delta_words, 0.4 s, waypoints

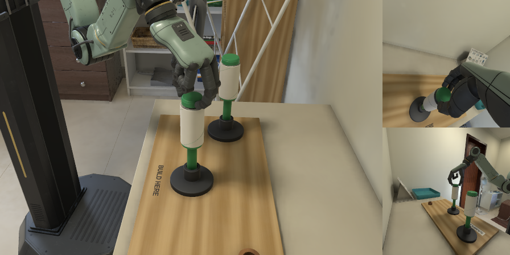R 4 380 677, -2 100 2, 73 3 -68, 40, tips 19 26 149, 31 85 150, 8 85 150, -13 51 67. Camera 1448, 0 57 82, 100 0 0

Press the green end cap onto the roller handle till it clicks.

R down 7 away 1 tipaway 0 close 17t504542485i498480495m499481492r500500501
